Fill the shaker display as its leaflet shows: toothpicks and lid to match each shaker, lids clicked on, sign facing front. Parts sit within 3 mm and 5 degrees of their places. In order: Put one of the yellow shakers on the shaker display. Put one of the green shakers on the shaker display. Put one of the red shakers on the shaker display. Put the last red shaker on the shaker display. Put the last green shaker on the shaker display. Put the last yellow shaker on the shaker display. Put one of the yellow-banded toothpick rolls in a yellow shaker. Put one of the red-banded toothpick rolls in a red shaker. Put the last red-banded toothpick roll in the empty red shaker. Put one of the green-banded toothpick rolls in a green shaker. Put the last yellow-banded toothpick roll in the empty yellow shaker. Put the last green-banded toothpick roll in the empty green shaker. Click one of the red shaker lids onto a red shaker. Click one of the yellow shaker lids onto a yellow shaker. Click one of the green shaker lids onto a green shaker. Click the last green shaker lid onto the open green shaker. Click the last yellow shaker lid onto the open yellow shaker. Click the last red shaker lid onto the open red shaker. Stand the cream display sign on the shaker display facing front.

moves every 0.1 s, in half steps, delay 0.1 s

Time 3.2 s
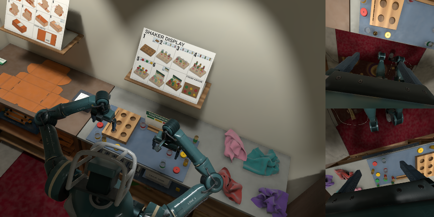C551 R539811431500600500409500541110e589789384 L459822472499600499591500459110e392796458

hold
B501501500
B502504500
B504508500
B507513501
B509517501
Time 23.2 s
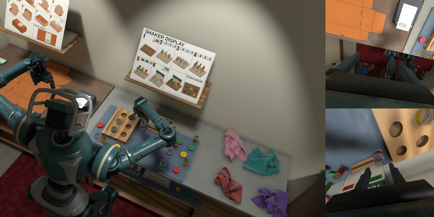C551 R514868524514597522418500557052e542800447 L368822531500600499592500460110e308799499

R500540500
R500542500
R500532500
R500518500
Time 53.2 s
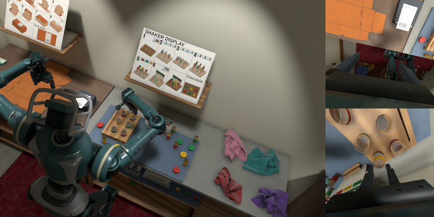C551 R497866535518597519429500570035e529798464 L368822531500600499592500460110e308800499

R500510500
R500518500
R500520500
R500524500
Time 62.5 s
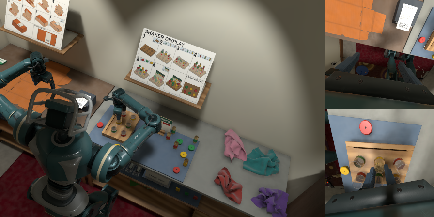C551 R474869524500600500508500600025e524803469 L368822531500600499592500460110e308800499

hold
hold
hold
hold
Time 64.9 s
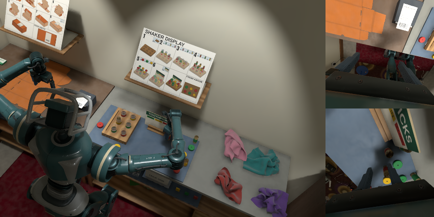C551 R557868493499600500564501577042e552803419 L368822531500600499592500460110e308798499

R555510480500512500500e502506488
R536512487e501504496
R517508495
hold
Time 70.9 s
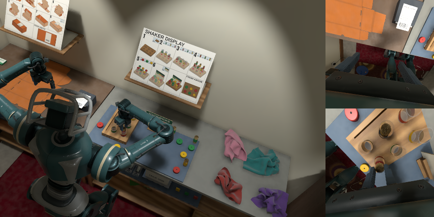C551 R483867502500600500570500571025e539800452 L368822531500600499592500460110e308799499

R500510500
hold
hold
hold
R500500500500500500514
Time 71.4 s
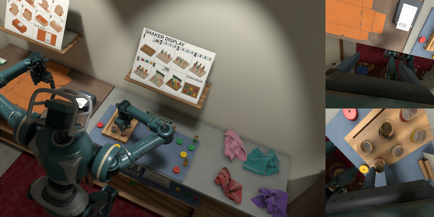C551 R483869502500600500570500571025e539801452 L368822531500600499592500460110e308799499

R500500500500500500511
hold
hold
hold
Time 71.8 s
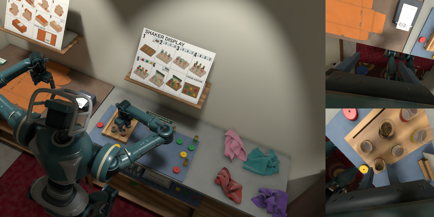C551 R483869502500600500570500571036e539801452 L368822531500600499592500460110e308799499

hold
R503486500502500501500
R510474497503502502500
R526478493506504505500
R544488486510506510500
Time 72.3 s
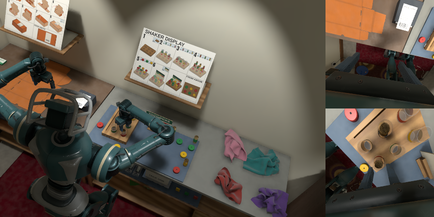C551 R485865501499600502571500571036e540800451 L367822531500600499592500460110e308799499

R566496478516508515500e549508403
R584500475521512519506e550512376
R593502477522514520500
R598504483522514520500
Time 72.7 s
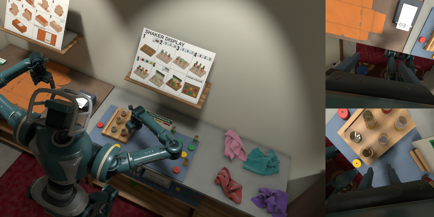C551 R500865497487598515576500565042e549801431 L368822530500600499592500460110e308799499

R600504493523514519500
R603504503526514518500
R604504514526514518500
R606504521526514518500
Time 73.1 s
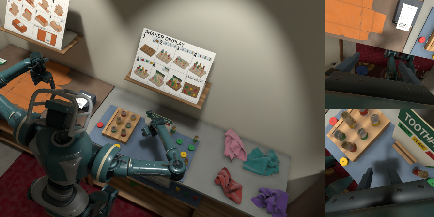C551 R522866496476591534582500557042e553807406 L368822531500600499592500460110e308799499

R604502529528514517500
R600502531529514515500e498504483
R593504531527514514500
R578508527523512510500
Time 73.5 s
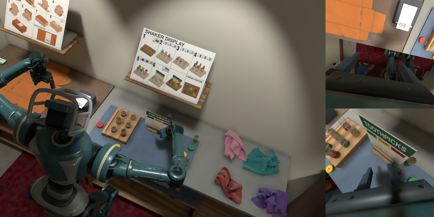C551 R544866502470579554588500548042e552809398 L368821531500600499592500460110e308799499

R555510521515508507500
R534510512509504505500
R516508505506502502500
hold
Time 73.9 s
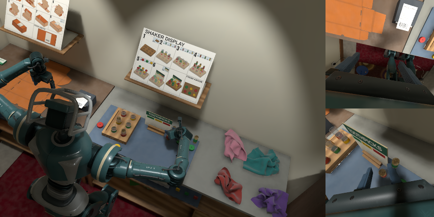C551 R555868506469571563590500544042e553811400 L368822531500600499592500460110e308799499

hold
hold
R501510498
R501522498
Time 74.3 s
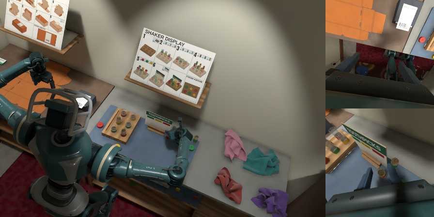C551 R555869506469571564590500543042e553811400 L368822531500600499592500460110e308799499

R500532500
R500532500
R500524500
R500514500
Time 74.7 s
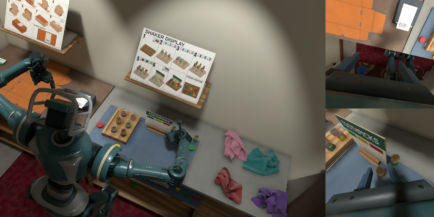C551 R555874505469571564590500543042e553813401 L368822531500600499592500460110e308799499

hold
hold
R500500500500500500478
hold
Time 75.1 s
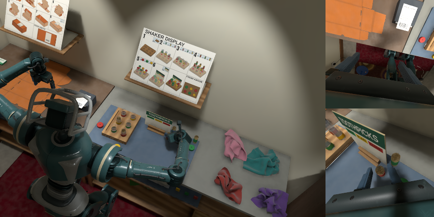C551 R555876505469571564590500543041e553813401 L368822531500600499592500460110e308799499

hold
hold
hold
hold
R500480500500502500493
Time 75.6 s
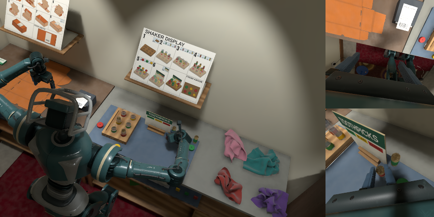C551 R555876505469571564590500543025e553813401 L368822531500600499592500460110e308799499

R500456500500504500504
R500430500500506500500
R496418499500506500500
R486416504500508500500
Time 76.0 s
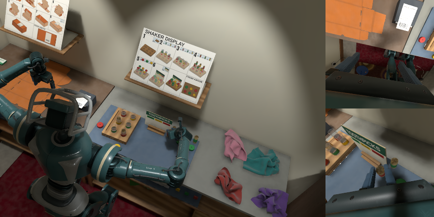C551 R555865506471571565592500540025e552811399 L368822531500600499592500460110e308799499

R472424513500508500500
R449442526500508500500
R429460535500510500500
R414478541500510500500e504486531 Le500502500
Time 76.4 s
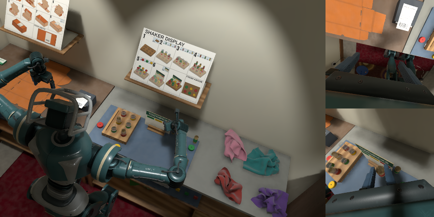C551 R547851509476571566594500535025e552808397 L368822530500600499592500460110e308799499

R405492545499510502500e504484544
R401498547500510500500
R403502545500512500500
R404502546500512500500
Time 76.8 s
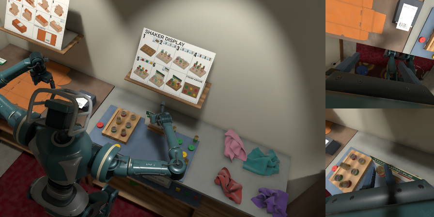C551 R527849519481571568596499528025e553805406 L368822531500600499592500460110e308799499

R404500546500512503500
R404500546500510503500
R405500545500510500500
R404500546500512500500e472494600
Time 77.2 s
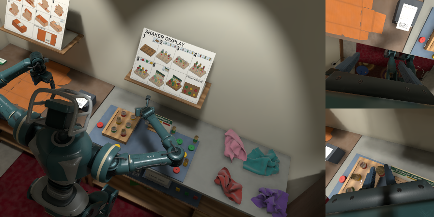C551 R506849529486571569598500520025e552804423 L368822531499600499592500460110e308799499

R405502545500512500500e464492599 Le500500500
R414504541500510500500e463498588
R427506534500508500500e461504574 Le502504501
R447506525502506501500
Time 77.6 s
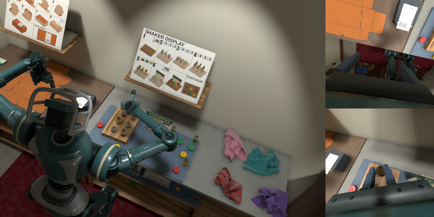C551 R486849538491571570599500512025e545804443 L367821531499600499592500460110e308799499

R468512515500504500500
R485504509
R496502502
R500500500
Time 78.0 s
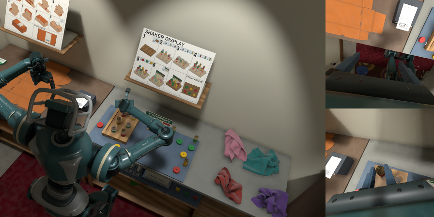C551 R480851541493571570600500510025e540805452 L368822531500600499592500460110e308799499

hold
R500502500
R500516500
R499532502
R497538500
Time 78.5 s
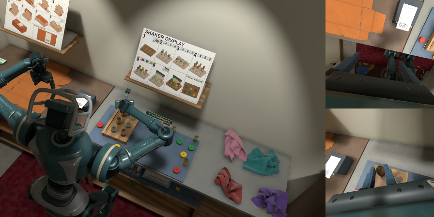C551 R480853541493571570599500510025e540805452 L368822530500600499592500460110e308799499

R500538500
R500542500
R500542500e499516502
R498536499
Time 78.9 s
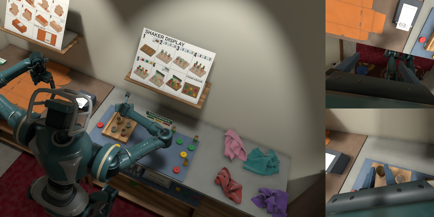C551 R480862541493571570599500510025e539810452 L368822531500600499592500460110e308799499

R500524500
R500518500
R502510501
R500504500
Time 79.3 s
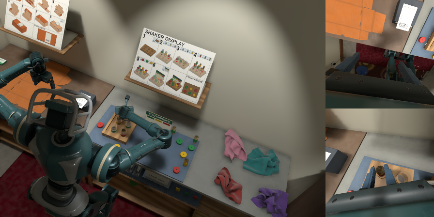C551 R480867541493571570599500510025e539813453 L368822531500600499592500460110e308799499

hold
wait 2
R502500501500500500514
R502500501500500500511
hold
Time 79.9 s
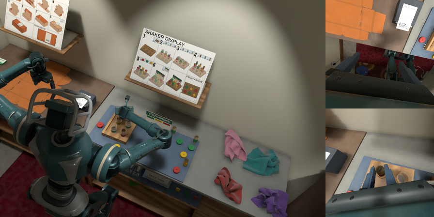C551 R480867541493571570599500510025e539813453 L368822531500600499592500460110e308799499

hold
hold
hold
R502486497
R506474492
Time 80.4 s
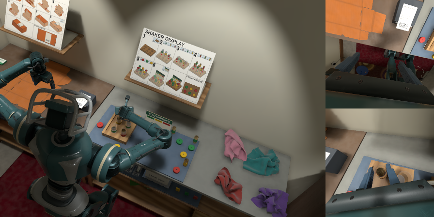C551 R480867541493571570599500510036e539813453 L368822531500600499592500460110e308799499

R521476481
R538488469500498500500
R557496454e538490433
R569498442500496500500e543484414
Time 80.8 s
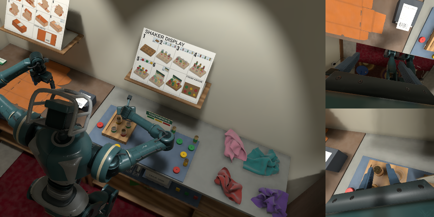C551 R485863537493571570599500511036e542811447 L367822531500600499592500460110e308799499

R576502433500496500500e540486402
R579504433500496500506
R580504431500496500500
R582504432500496500500
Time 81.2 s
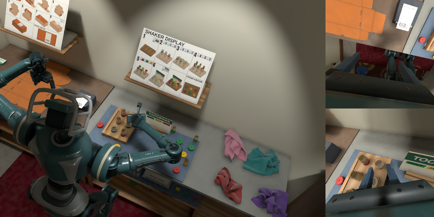C551 R501863524491571570599500513038e551809427 L368822531500600499592500460110e308799499

R584504434500496500500
R585504438500494500500
R591504447
R596506454499496502500
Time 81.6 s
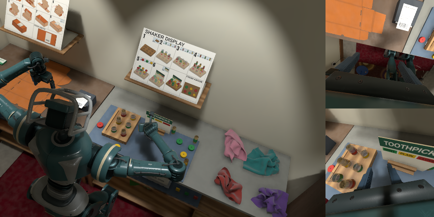C551 R516864511489570570599500516042e553808403 L368822531500600499592500460110e308799499

R600504464499496502500
R602504474500494500500
R602504484
R606504492498496499500
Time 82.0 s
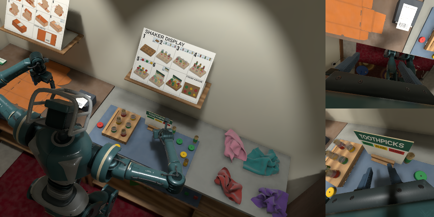C551 R540865502486570570598501519042e551808390 L368822530500600499592500460110e308799499

R605502499500494500500
R606504505501494498500
R605504507501496498500e507496539 Le500502500
R605502507500496500500
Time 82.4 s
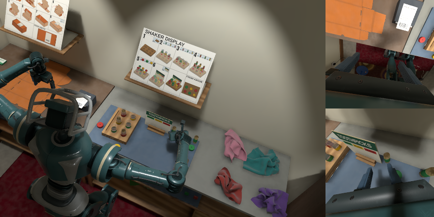C551 R563866501484571569597500522042e551809392 L368822531500600499592500460110e308799499

R606500508501496498500
R606506505498496499500
R597508506
R583508505501498498500
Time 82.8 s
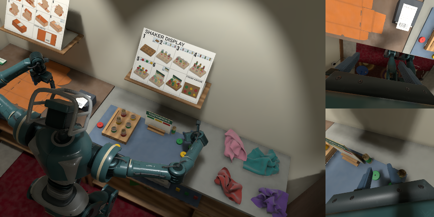C551 R586866502481571568597501526042e553810405 L368822530500600499592500460110e308799499

R559510503
R539512503
R520508501
hold
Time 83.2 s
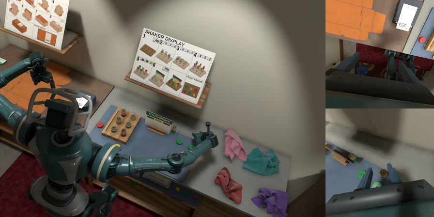C551 R599868503481570568596500527042e552814419 L368822531500600499592500460110e308799499

hold
hold
R501510498
R501522498
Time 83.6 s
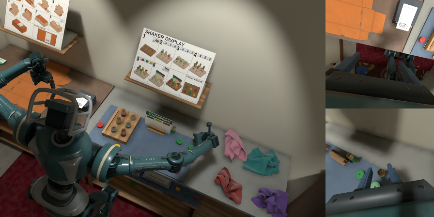C551 R600869503481571568596500527042e552814420 L368822531500600499592500460110e308799499

R500530500
R500532500
R501524498
R500514500
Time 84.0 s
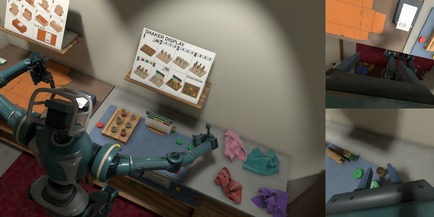C551 R600874503481571568596500527042e551817422 L368822531500600499592500460110e308799499

hold
hold
R501500498500500500478
hold
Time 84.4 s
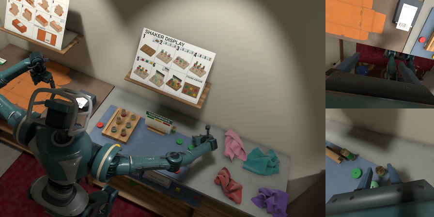C551 R600876503481571568596500527042e551818423 L368822531500600499592500460110e308799499

R500500500
hold
hold
hold
R497482500500500500494
